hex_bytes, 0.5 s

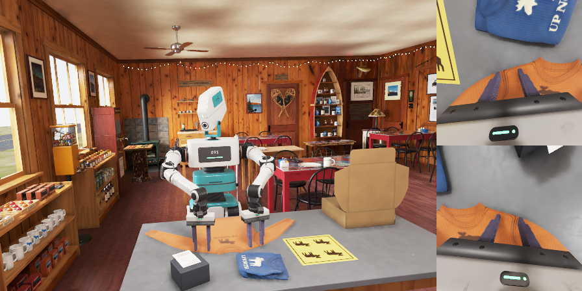R -100 654 1277, 0 100 0, -100 0 8, 50. L 157 656 1310, 0 100 0, -94 0 -33, 50. Base. Camera 672, 0 13 99, 100 4 0

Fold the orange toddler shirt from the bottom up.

8017FF8248008008009B88008018258008008009C9800800800
